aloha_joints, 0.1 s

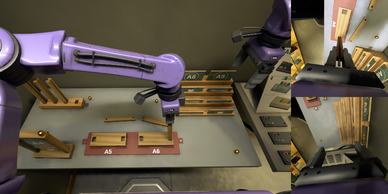R joints 156 58 33 103 86 106 -95, 468 -346 302, 0 0 -100, 100 0 0, 94. L joints 116 9 74 102 -37 -79 17, 357 -90 203, -11 -14 -99, 99 0 -11, 22. Torso joints 730. Head -1 54. Camera 123 -2 655, 58 -1 -81, -2 -100 0
[2.029, 0.153, 1.299, 1.788, -0.638, -1.387, 0.301, 0.23, 2.725, 1.008, 0.571, 1.804, 1.496, 1.855, -1.658, 1.00, 0.730, -0.016, 0.951]

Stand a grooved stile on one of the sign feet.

[2.050, 0.110, 1.290, 1.781, -0.645, -1.392, 0.334, 0.00, 2.725, 1.009, 0.570, 1.804, 1.495, 1.855, -1.659, 1.00, 0.730, -0.016, 0.951]
